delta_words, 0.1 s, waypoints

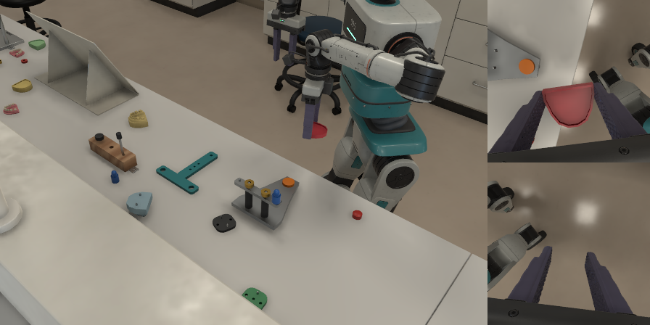R 149 797 1588, 0 100 0, -79 0 61, 49. L 200 795 1161, -1 100 0, 32 0 95, 71. Base. Camera 966, 1 62 78, 100 -1 0

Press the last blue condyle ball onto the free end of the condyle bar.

R left 1 near 2 tipaway 0 L left 1 down 1 near 1 tipright 1 close 3 B514500519
